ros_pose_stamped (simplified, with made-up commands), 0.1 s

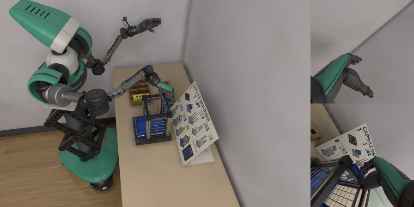R 610 -89 256, 14 -47 -87, 95 30 -1, 6, tips 15 37 124, 23 58 125, 7 57 125, -10 43 56, -22 41 51. L 502 418 439, 94 -32 10, -30 -94 -17, 96, tips 15 12 123, 21 -106 124, 4 -106 125, -13 -107 122, -28 -104 102. Base. Camera 589 -945 1209, -3 66 -75, 100 8 3
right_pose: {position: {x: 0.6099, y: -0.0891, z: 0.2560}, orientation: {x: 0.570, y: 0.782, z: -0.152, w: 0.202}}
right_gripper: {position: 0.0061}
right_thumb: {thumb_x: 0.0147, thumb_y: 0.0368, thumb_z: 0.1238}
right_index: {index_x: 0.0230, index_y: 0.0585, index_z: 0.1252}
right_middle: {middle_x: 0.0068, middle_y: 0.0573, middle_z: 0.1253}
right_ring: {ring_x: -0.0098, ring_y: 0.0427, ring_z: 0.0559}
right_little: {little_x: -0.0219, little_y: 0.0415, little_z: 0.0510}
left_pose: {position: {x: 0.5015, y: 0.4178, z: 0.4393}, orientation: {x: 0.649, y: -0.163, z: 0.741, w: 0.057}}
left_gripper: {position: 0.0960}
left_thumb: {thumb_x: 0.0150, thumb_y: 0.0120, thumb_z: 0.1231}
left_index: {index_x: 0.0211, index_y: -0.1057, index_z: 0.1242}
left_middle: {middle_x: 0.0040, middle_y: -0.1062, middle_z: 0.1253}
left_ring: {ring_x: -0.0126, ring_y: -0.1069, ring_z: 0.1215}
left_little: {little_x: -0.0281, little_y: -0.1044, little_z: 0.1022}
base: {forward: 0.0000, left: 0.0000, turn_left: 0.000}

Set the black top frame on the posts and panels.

right_pose: {position: {x: 0.6101, y: -0.0892, z: 0.2547}, orientation: {x: 0.570, y: 0.781, z: -0.152, w: 0.202}}
right_gripper: {position: 0.0000}
right_thumb: {thumb_x: 0.0157, thumb_y: 0.0658, thumb_z: 0.1098}
right_index: {index_x: 0.0210, index_y: 0.0435, index_z: 0.1192}
right_middle: {middle_x: 0.0048, middle_y: 0.0433, middle_z: 0.1183}
right_ring: {ring_x: -0.0100, ring_y: 0.0421, ring_z: 0.0560}
right_little: {little_x: -0.0216, little_y: 0.0415, little_z: 0.0509}
left_pose: {position: {x: 0.5017, y: 0.4176, z: 0.4397}, orientation: {x: 0.649, y: -0.163, z: 0.741, w: 0.057}}
base: {forward: -0.0001, left: 0.0001, turn_left: 0.000}
